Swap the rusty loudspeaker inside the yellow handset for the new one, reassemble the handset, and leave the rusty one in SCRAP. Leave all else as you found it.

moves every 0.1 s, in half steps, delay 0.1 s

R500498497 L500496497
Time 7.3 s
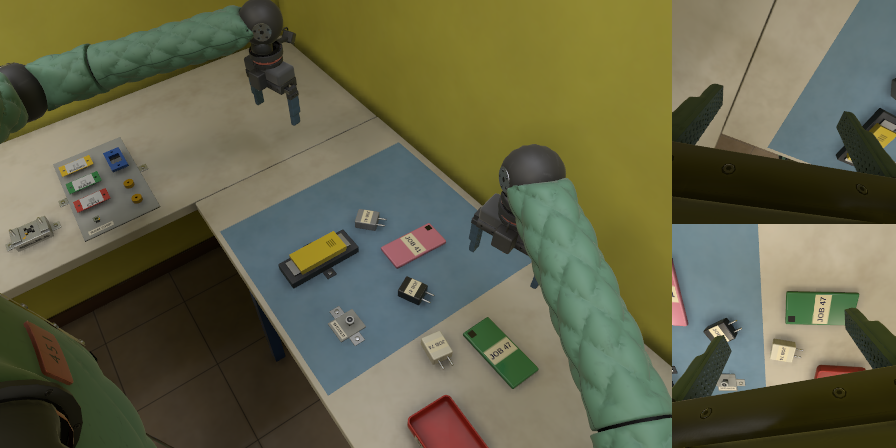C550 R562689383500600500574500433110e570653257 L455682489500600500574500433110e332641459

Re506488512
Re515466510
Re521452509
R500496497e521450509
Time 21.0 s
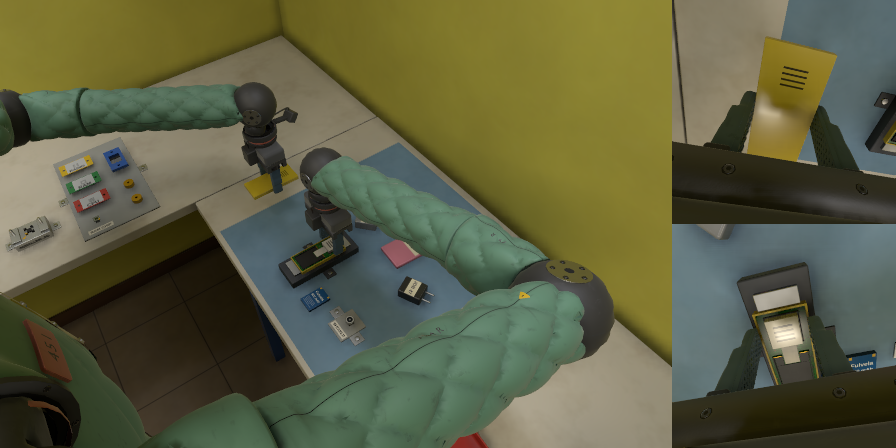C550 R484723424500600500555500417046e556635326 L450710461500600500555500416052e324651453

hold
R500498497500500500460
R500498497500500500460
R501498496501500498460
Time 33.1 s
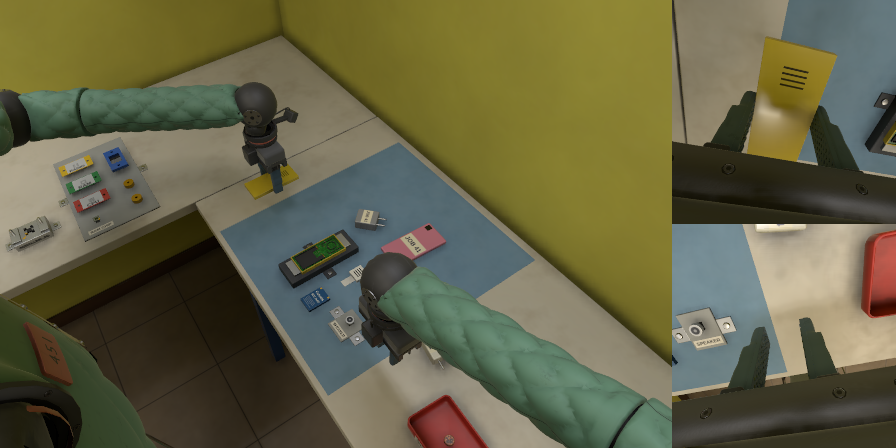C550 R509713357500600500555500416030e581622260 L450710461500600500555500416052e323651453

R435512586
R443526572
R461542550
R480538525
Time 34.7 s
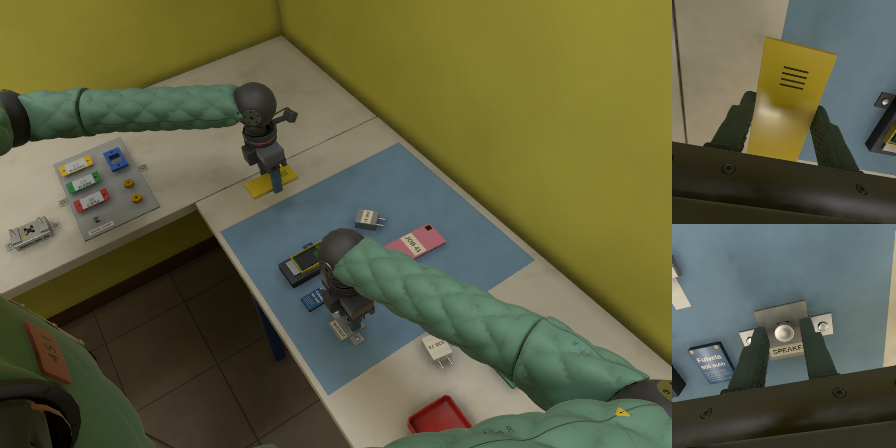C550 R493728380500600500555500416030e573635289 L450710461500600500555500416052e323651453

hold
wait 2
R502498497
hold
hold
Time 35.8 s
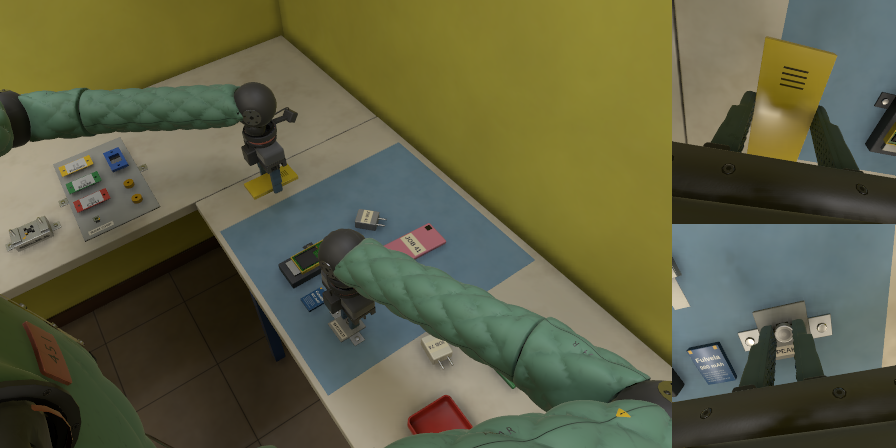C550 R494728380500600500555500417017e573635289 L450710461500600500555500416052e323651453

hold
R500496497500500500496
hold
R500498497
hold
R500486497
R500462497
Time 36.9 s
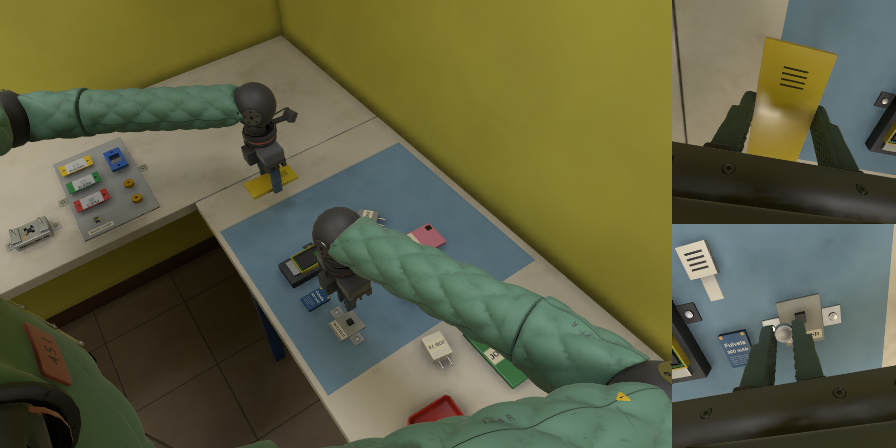C550 R492719387502600501555500417016e573632293 L450710461500600500555500416052e323651453

R480494594505500494500e463504586
R480498594505500494500e460506583
R480496594506500492500e457504584
R479496592508500493500e454504581
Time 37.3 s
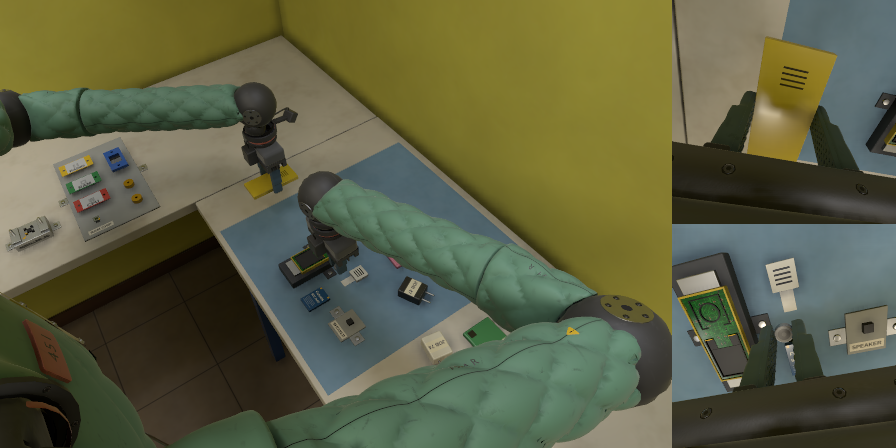C550 R488718408507600503555499417016e565631311 L450711461500600500555500416052e324651453

R481502579
R487514559502500497500
R494516531502500497500
R497508510
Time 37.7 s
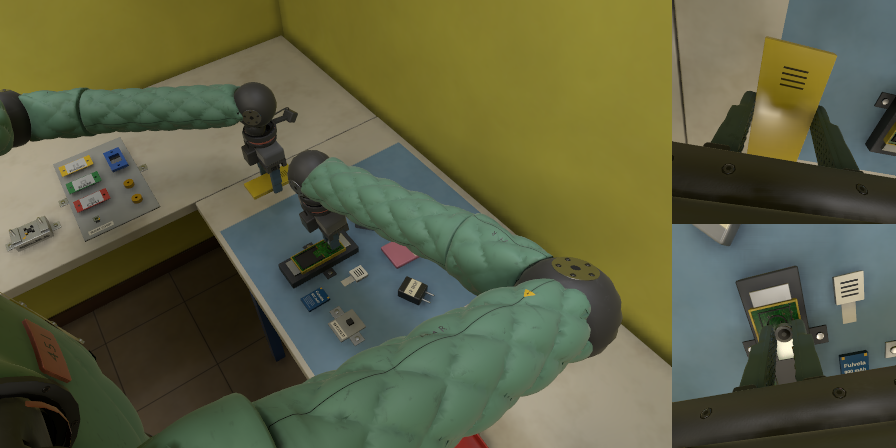C550 R484720424510599506555499416016e557632325 L450710461500600500555500416052e324651453

hold
hold
hold
R500504497
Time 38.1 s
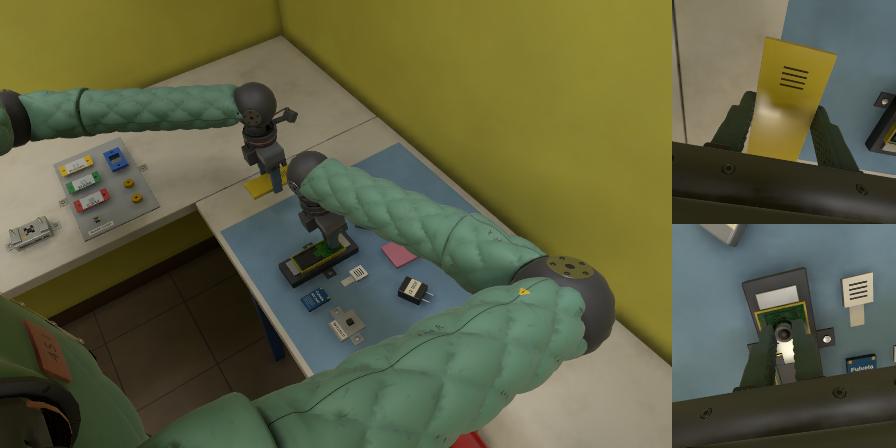C550 R484721424510599507555500416016e556633326 L450710461500600500555500416052e324651453

R500510500
R501512498
R500508497
R497504495
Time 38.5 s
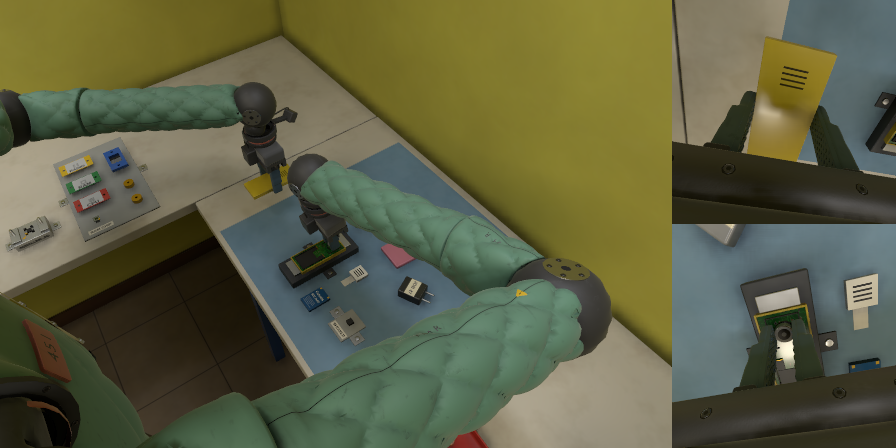C550 R484723425511599506555500416016e556635326 L450711461500600500555500416052e324651453

R495498493500498503500
R497500495493498512500
R498500496487500520500
R500500497490500515500
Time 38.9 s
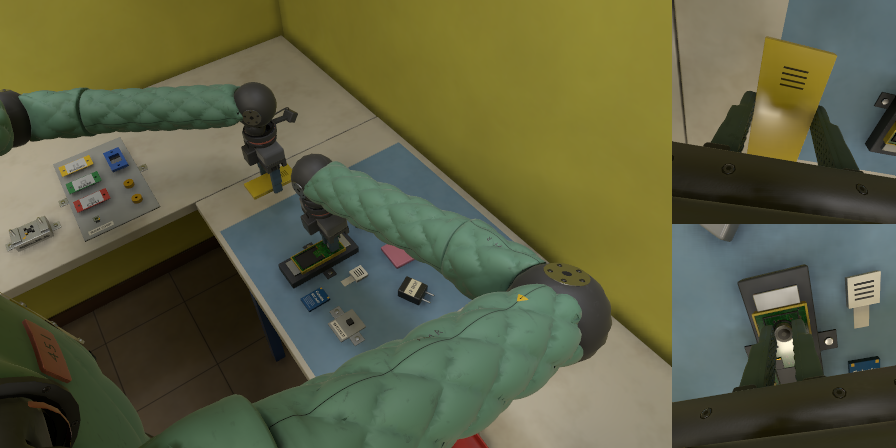C550 R484724424504600503556500417016e556636326 L450710461500600500555500416052e324651453

R501498498
R501498498500500500500
hold
hold
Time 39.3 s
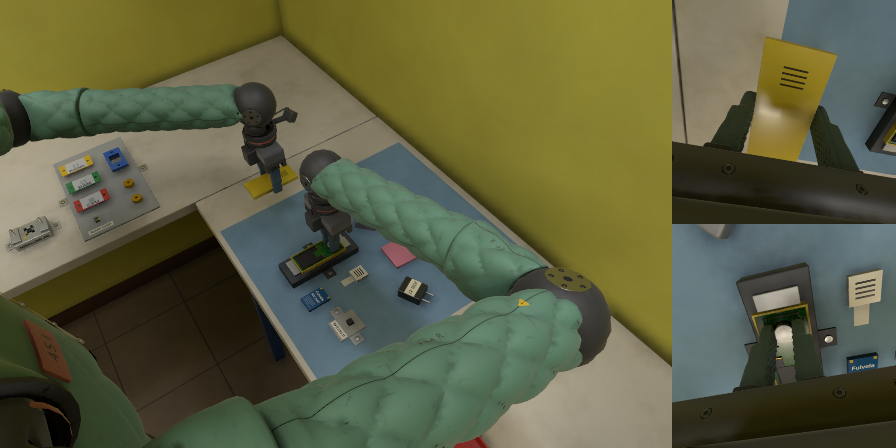C550 R484724424500600500556500417016e556637325 L450710461500600500555500416052e323651453

R500498497500500500526
hold
hold
hold
hold
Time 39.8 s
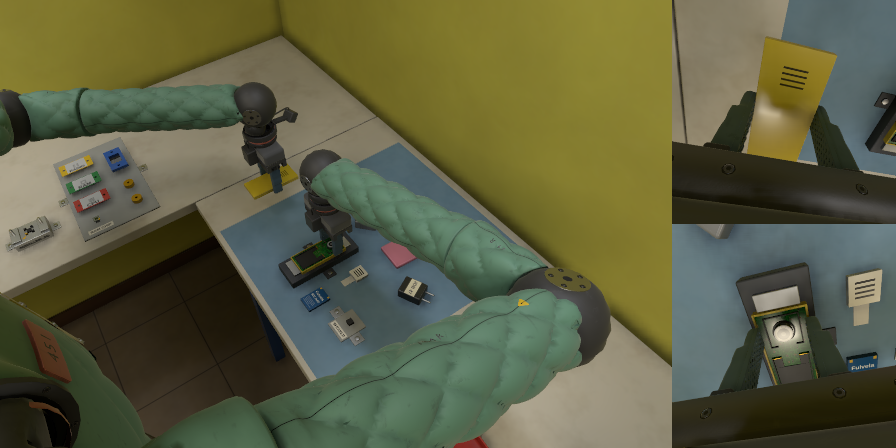C550 R484724424500600500556500417042e556637325 L450710461500600500555500416052e324651453

hold
R502494497
R510476487e507486498
R522458472e521474483
R545466446e536478454
R562492427e543490432
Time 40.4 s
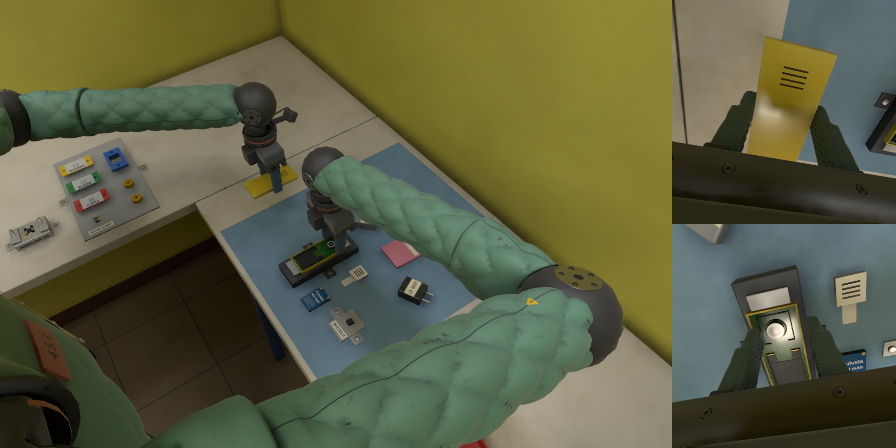C550 R486720422500600500556500417042e559633322 L450711461500600500555500416052e324651453

R556518435
R536534457
R516526480
R503510492
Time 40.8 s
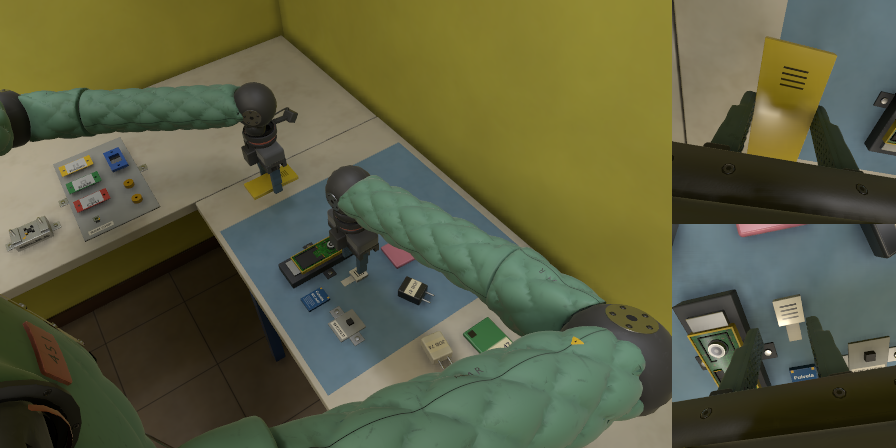C550 R497722409500600500556500417042e566633309 L450710460500600500555500416052e323651453

hold
hold
hold
hold
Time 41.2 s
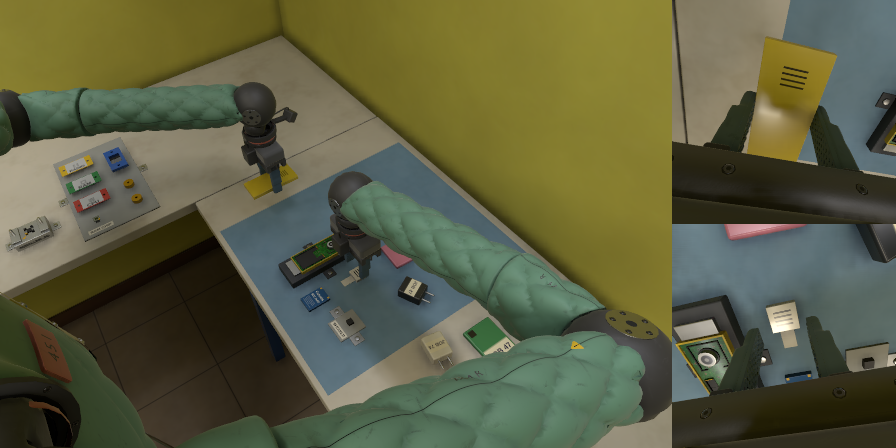C550 R497724409500600500556500417042e566634308 L450711461500600500555500416052e323651453

hold
R501496496
hold
hold
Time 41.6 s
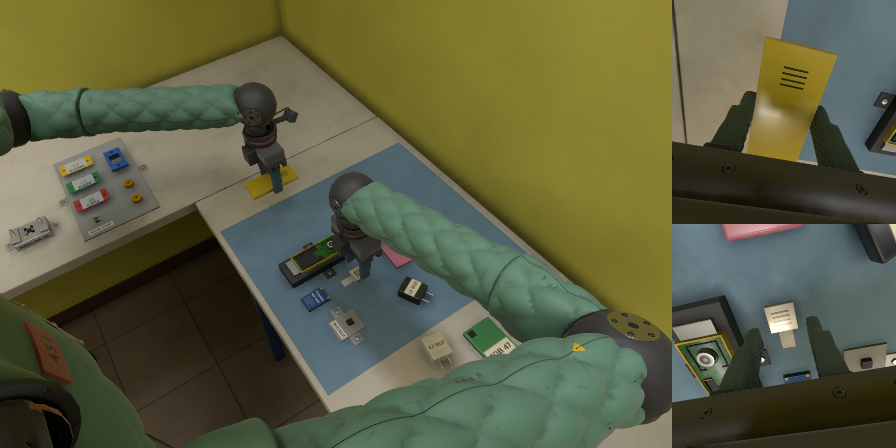C550 R498724408500600500556500417042e566634308 L450710461500600500555500416052e324651453

hold
hold
R503514500500502500500
R505530504
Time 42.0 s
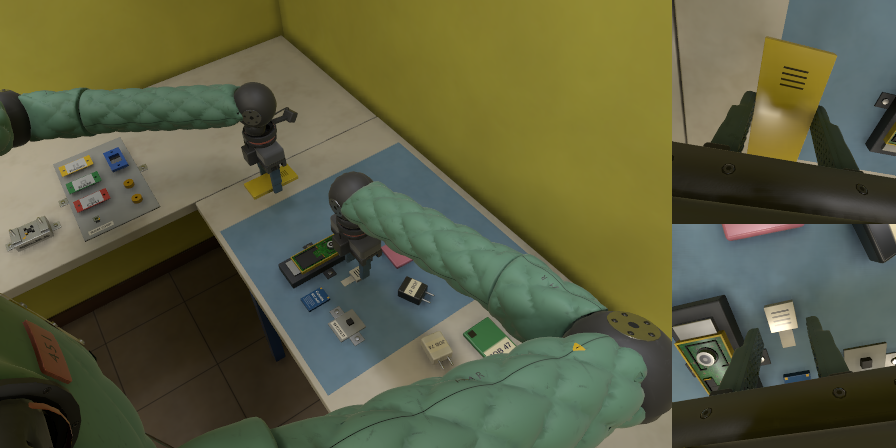C550 R498724409500600500555500417042e566634308 L450710461500600500555500416052e323651453

R502530501
R501520498
R500510497
hold
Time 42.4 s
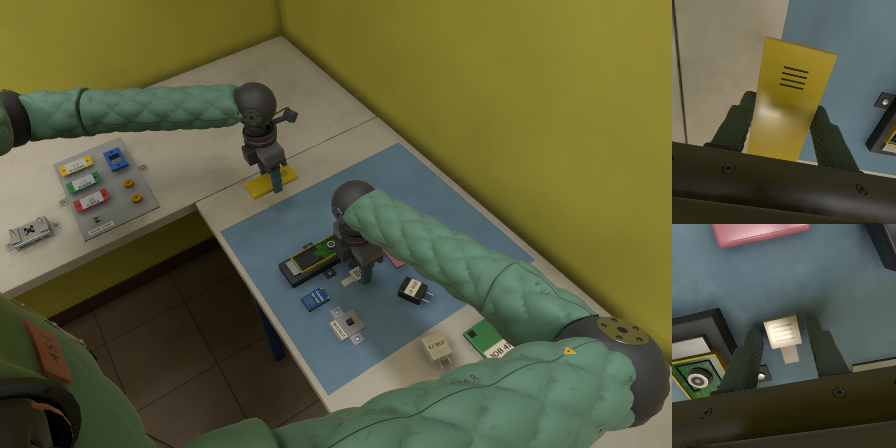C550 R499730409500600500555500416042e565637308 L450710461500600500555500416052e323651453

hold
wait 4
R498498499
hold
hold
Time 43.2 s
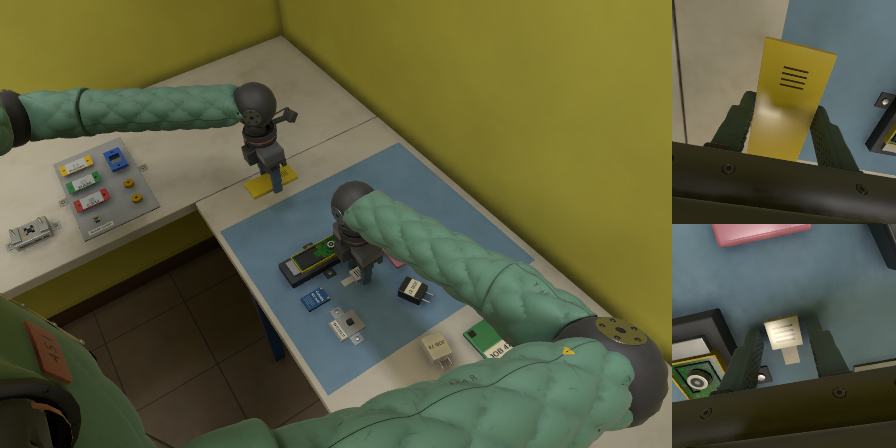C550 R498731409500600500555500416042e565638308 L450710461500600500555500416052e323651453

hold
R500496497500500500460
R500496497500500500460
R500496497500500500460
R500498497500500500471
hold
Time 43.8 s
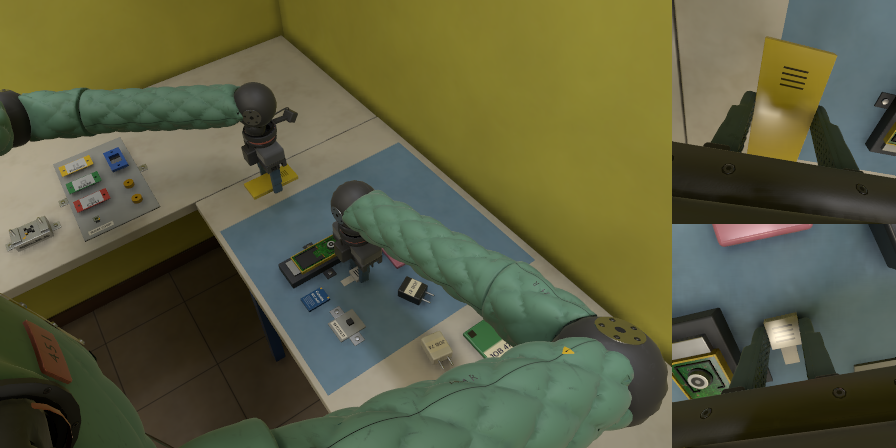C550 R498731409500600500555500416029e565638309 L450710461500600500555500416052e323651453

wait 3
R500474497e502486507
R498450499e505474509
R485434513497500500500
R468436528493500502500
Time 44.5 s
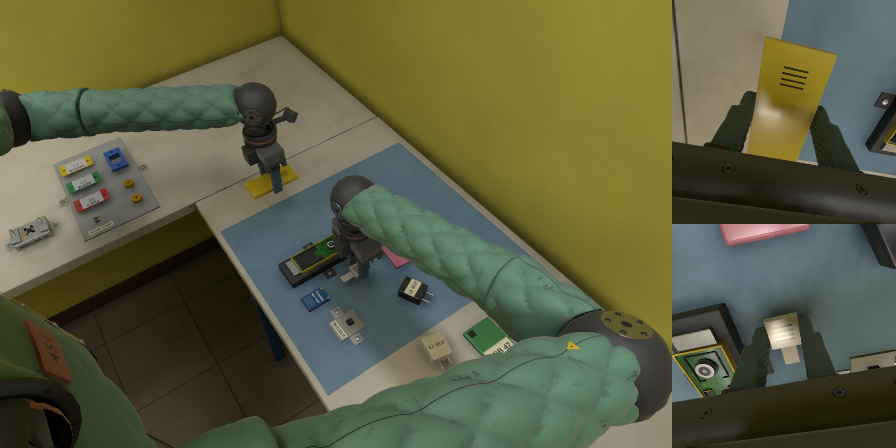C550 R498726410500600500555500416029e566634309 L450710461500600500555500416052e323651453

R449458549492500504500
R440488557492500504500e450506583
R449510546493498502500e452514571
R467518530496500502500
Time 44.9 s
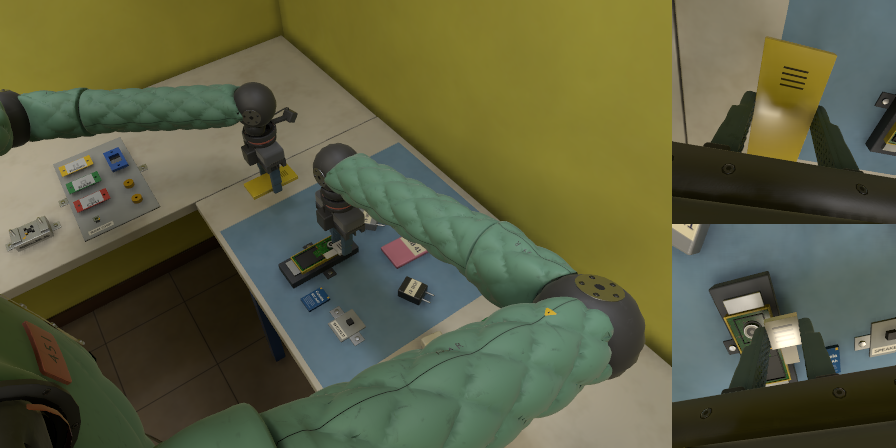C550 R488717419498600494555496417029e560632322 L450711461500600500555500416052e323651452

R484514510499500502500
hold
R501496496
hold
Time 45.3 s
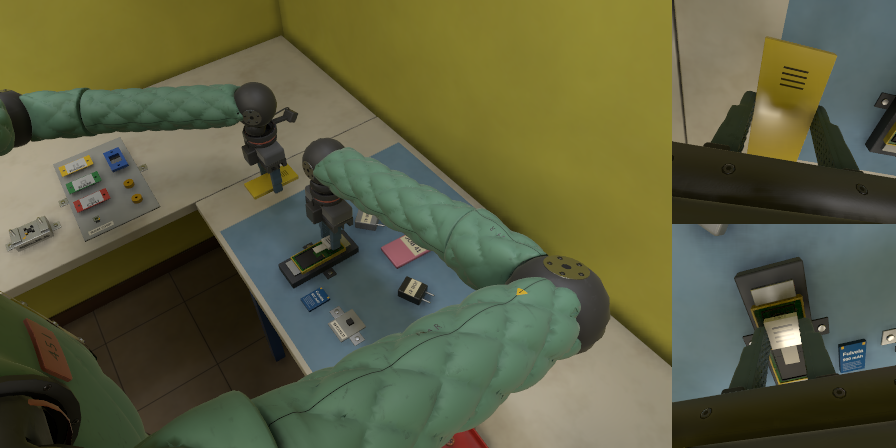C550 R484720424497600492555495417029e555634327 L450711461500600500555500416052e324651453

R498500499
R498506499
R498510499
R501510498
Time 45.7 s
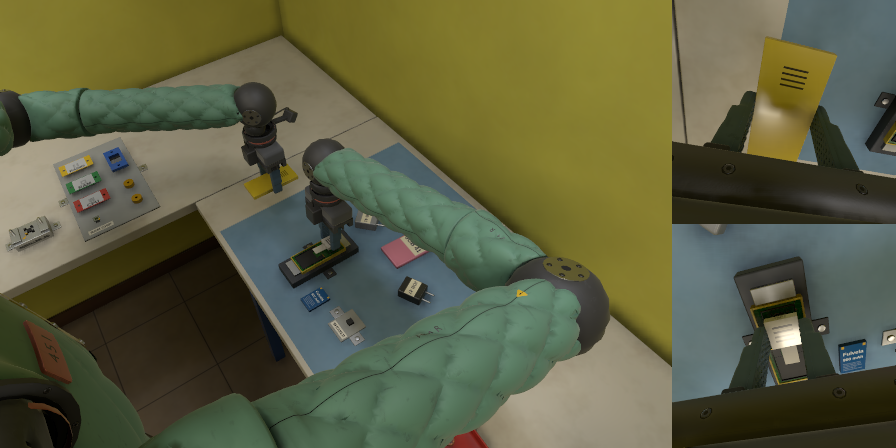C550 R483721424497600492555495417029e555635327 L450710461500600500555500416052e323651453

R501508498500500500500
R502504501
R500500503
R500502503508500496500
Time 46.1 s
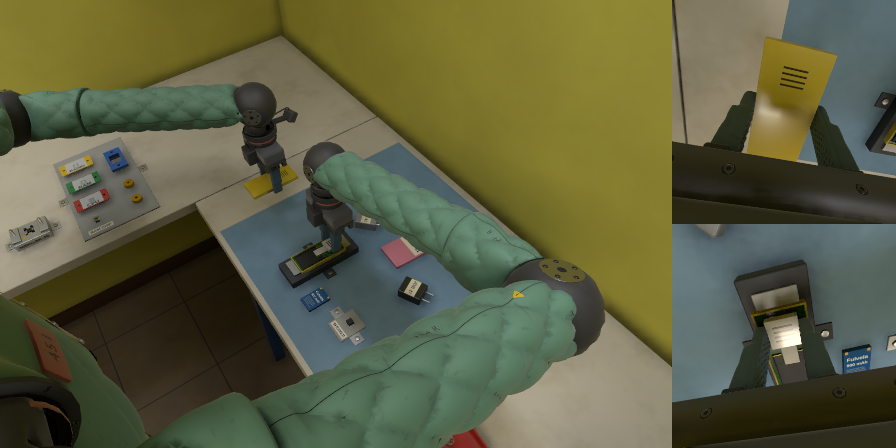C550 R484723424497600492555495417029e554636327 L450710461500600500555500416052e324651453

R499506502518500494500
R500512500
R500516500506500499500
R500524500
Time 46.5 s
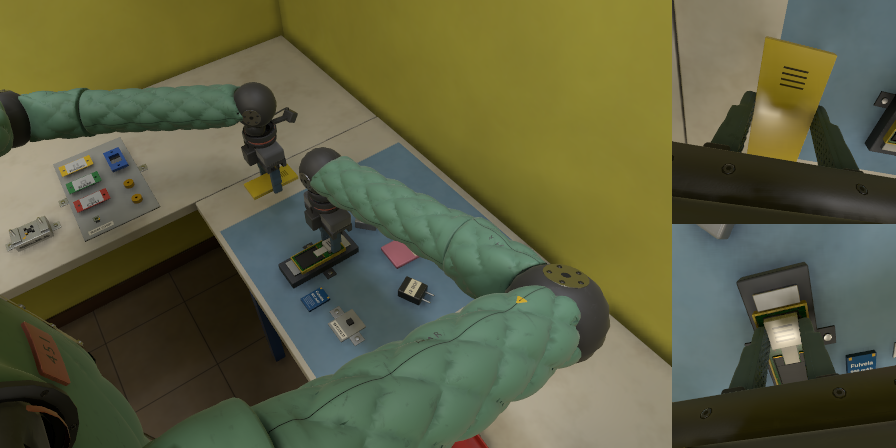C550 R484723424500600499555499417029e555636326 L450710460500600500555500416052e324651453

R500530497
hold
hold
hold
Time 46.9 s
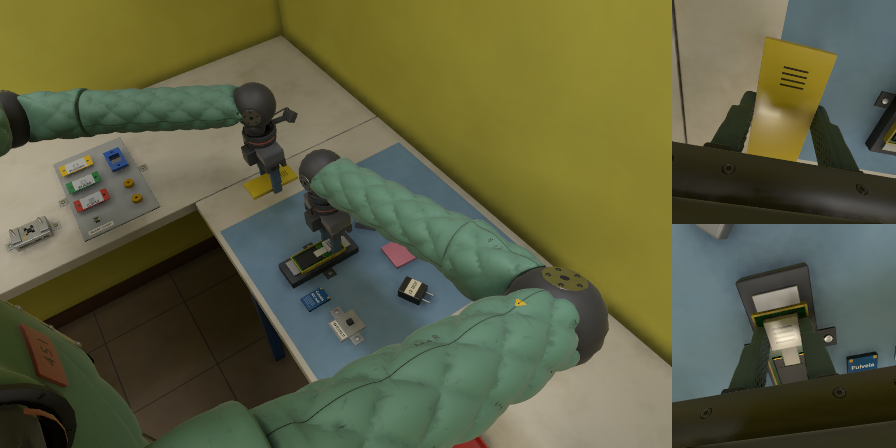C550 R484724424501600500555499417029e555637326 L450710461500600500555500416052e324651452

R500526500
R500524500
R498512499e493504505
R500502497
R498496499
R498494499
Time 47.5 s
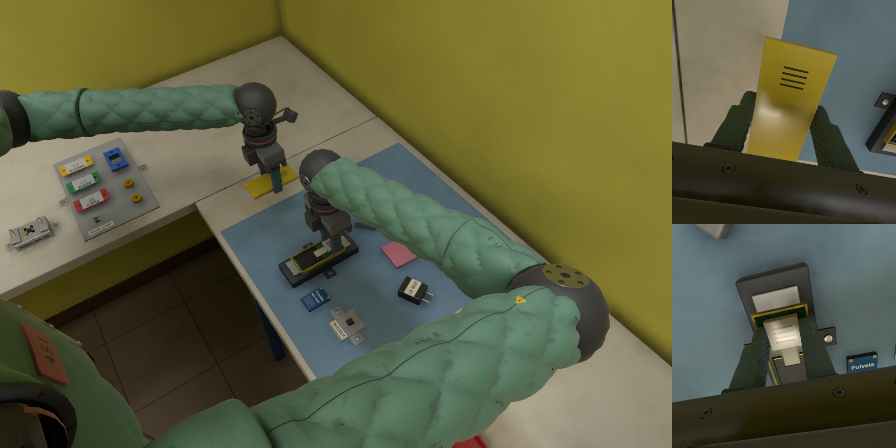C550 R484724424500600499555499417029e555636326 L450711461500600500555500416052e324651452

hold
hold
hold
hold
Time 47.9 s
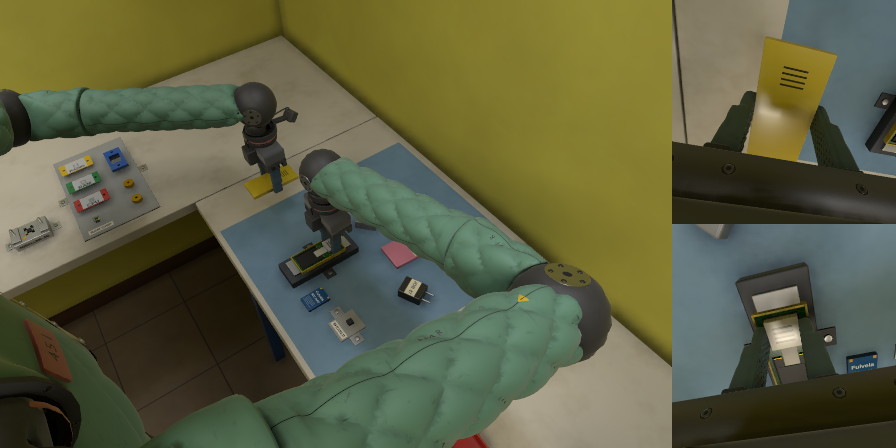C550 R484724424500600499555499417029e555636326 L450710461500600500555500416052e323651453

R498494499500500500519
hold
hold
hold
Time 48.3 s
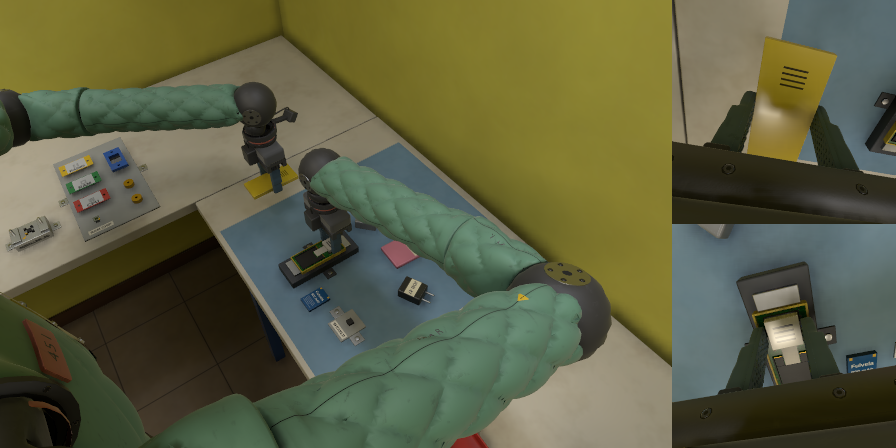C550 R484724424501600499555499417033e555636326 L450710461500600500555500416052e323651453

R501494496
R498476483
R492462465
R481470434e521494473
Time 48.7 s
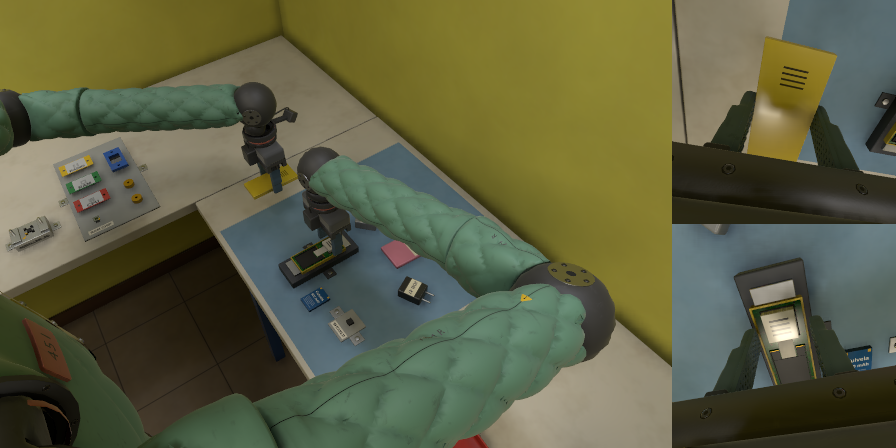C550 R483721422500600499555499417048e556635325 L450711461500600500555500416052e324651452

R473490405e524504460
R470500393e524510453
R469502397e519512456
R476522420e509524466
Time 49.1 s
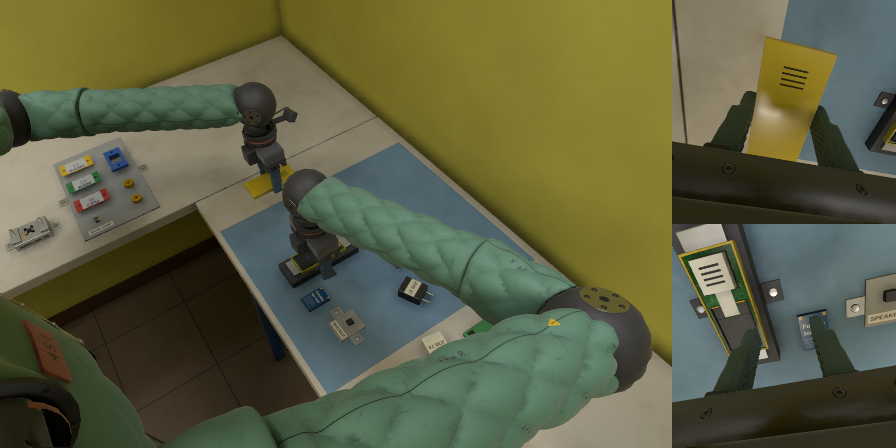C550 R478718406501600500555500417048e562634316 L450710461500600500555500416052e324651453

R485536450e500526480
R493528477e498518493
Re498508499
R500498497502500501500
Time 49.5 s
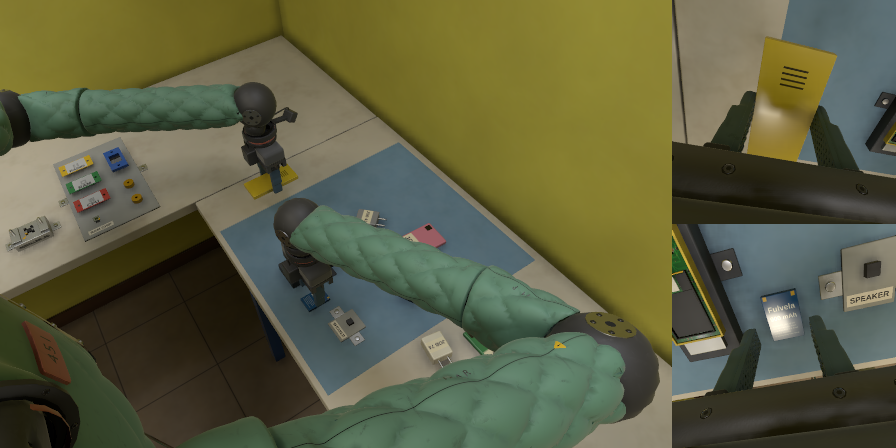C550 R474724394500600500555499417048e563638310 L450710461500600500555500416052e324651453

R500496497
hold
R500500497
R503514500
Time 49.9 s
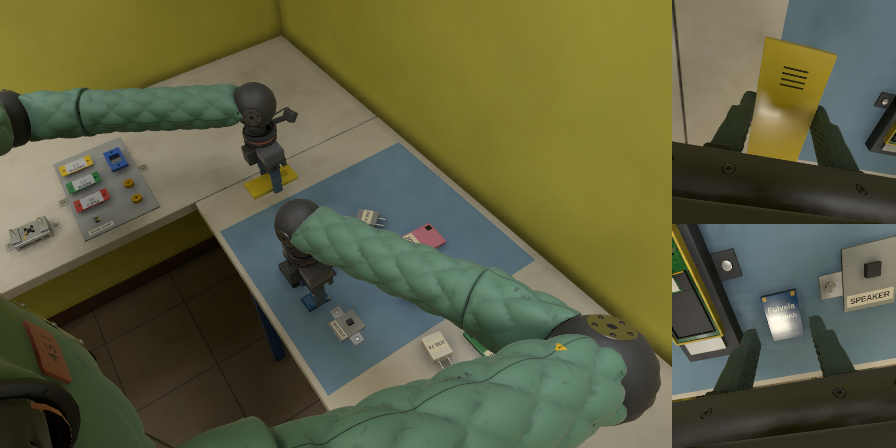C550 R475724394500600500555500417048e564638310 L450710461500600500555500416052e324651453

R506528499
R504528498
R501520498
R500510497
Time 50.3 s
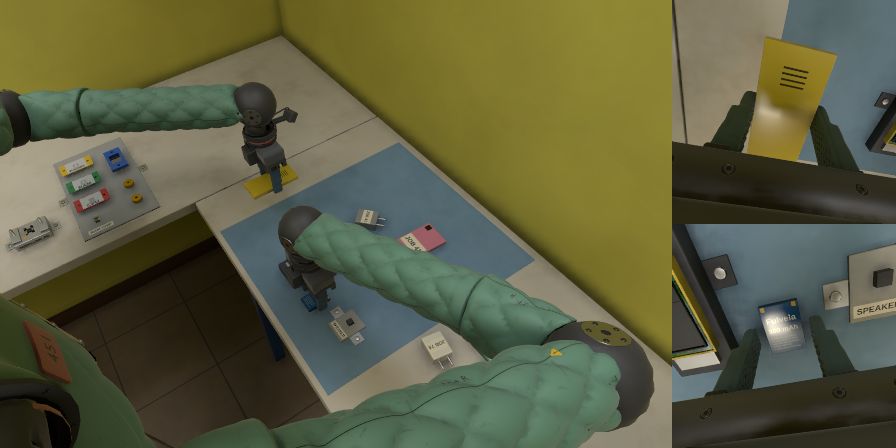C550 R475730394500600500555500417048e563641309 L450710461500600500555500416052e324651453

hold
hold
hold
R501496498500500500483
hold
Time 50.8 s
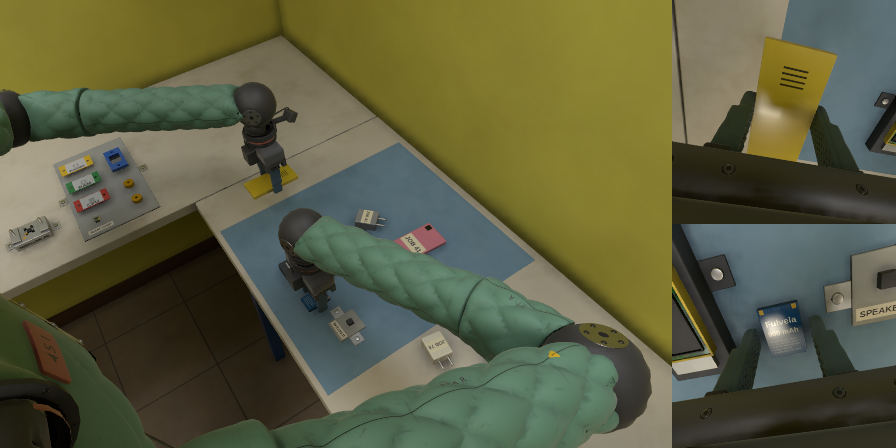C550 R475731394500600500555500417048e562642309 L450710461500600500555500416052e324651453

R500498497
hold
hold
R500498497500500500495
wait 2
R500472497e503482510
R499446502
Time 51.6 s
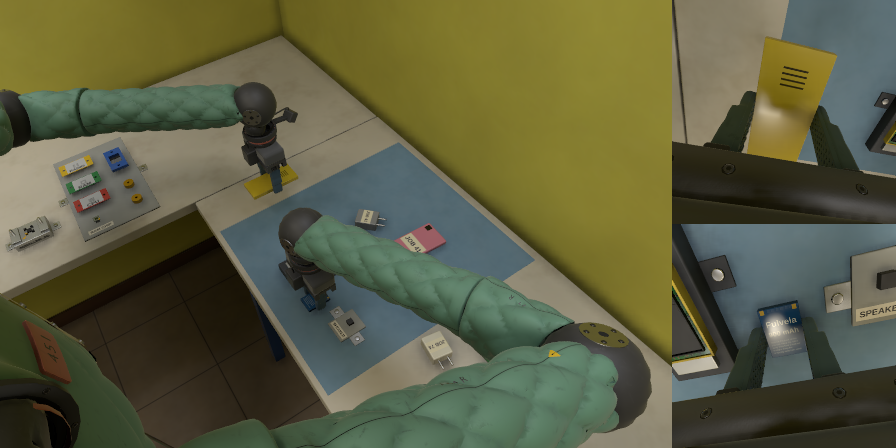C550 R475730394500600500555500417035e562642309 L450710461500600500555500416052e324651453

R496432522497500500500
R493438545492500501500
R489458573492500501500
R485486587493500502500e457494578
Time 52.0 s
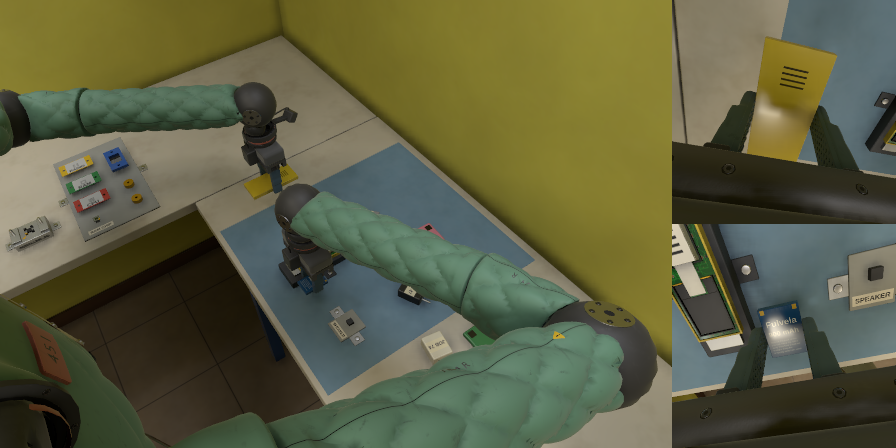C550 R475718399500600497555498417035e562635315 L450710461500600500555500416052e323651452

R488510574494500501500
R492518552497500500500
R497512520
hold
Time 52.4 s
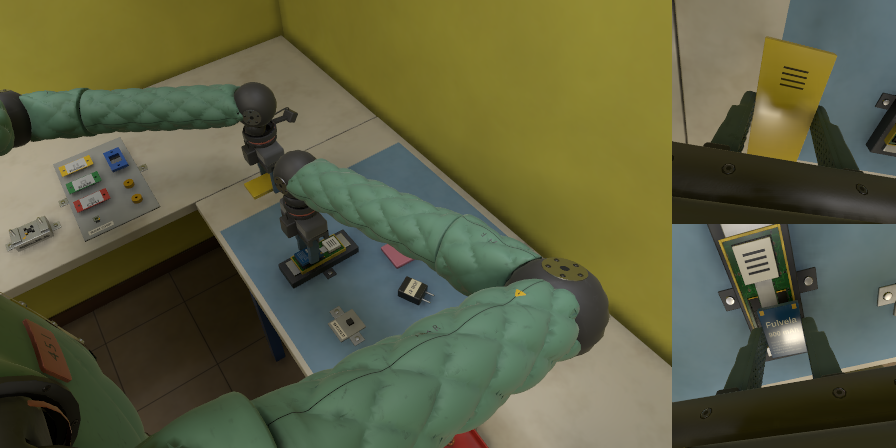C550 R472719415499600492555494417035e555635327 L450711461500600499555500416052e324651453

R501496496
hold
R498498499
hold
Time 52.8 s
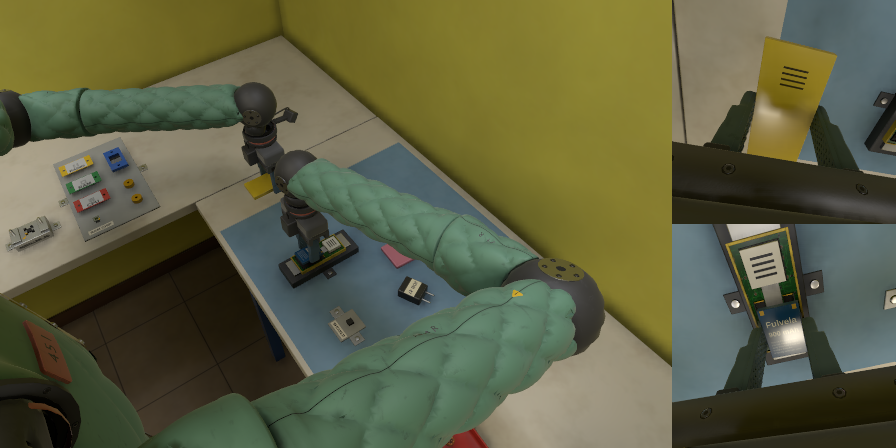C550 R472720416499600493555495417035e554636328 L450710460500600500555500416052e324651453

R498498499
R498498499
hold
hold
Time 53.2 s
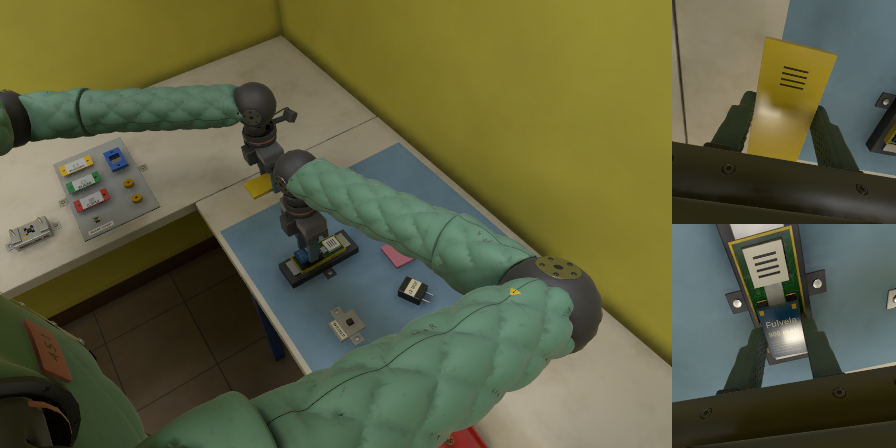C550 R472720416499600493555494417035e554636328 L450711461500600500555500416052e324651453

hold
hold
R500504497
R501510496
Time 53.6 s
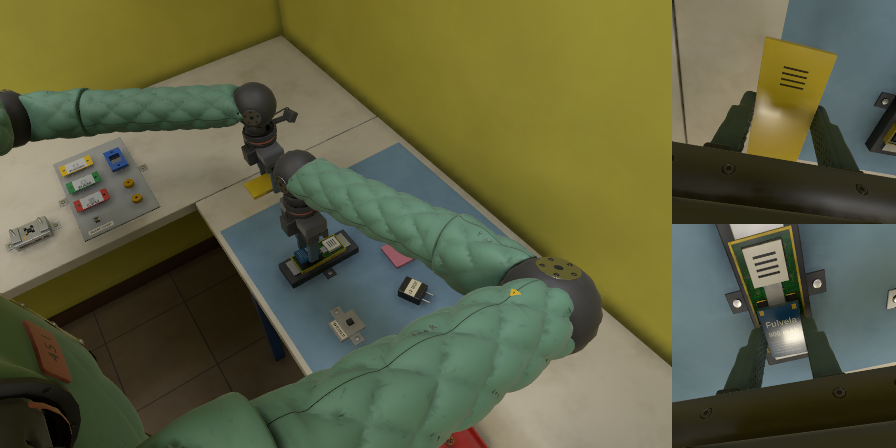C550 R472720416499600493555495417035e554636328 L450710461500600500555500416052e324651453

R501512496
R501510498
R502504501
R502500504
